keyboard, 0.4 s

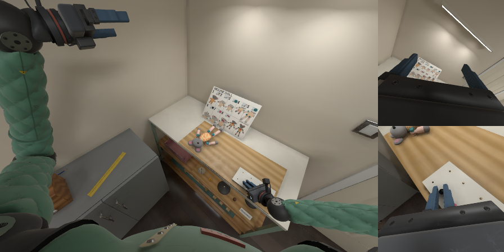R 338 769 275, -24 62 75, 95 0 30, 13. L -207 60 456, 70 7 71, 68 -37 -63, 110. Base. Camera 1618, 0 72 69, 100 0 0

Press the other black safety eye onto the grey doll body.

R> a24 r25 w24 q1 x13
